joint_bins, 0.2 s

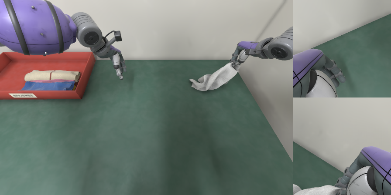R joints 116 66 -113 87 60 -32 45, 604 -390 175, 16 -1 -99, 99 -5 16, 0, tips 13 38 124, 22 49 125, 6 51 126, -13 47 122. L joints 119 38 -114 92 83 -48 64, 552 106 163, -27 -25 -93, -96 1 28, 46, tips 15 -17 125, 21 -77 125, 4 -77 126, -13 -77 122. Torso joints 471. Base. Head 0 54. Camera 140 0 550, 59 0 -81, 0 -100 0

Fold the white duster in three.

136 135 137 151 117 111 139 1 128 128 128 128 128 128 128 128 128 128 128 128 124 140 132 137 124 142 135 121 128 128 128 128 128 128 128 128 128 128 128 128 128 128 128 128 128 128
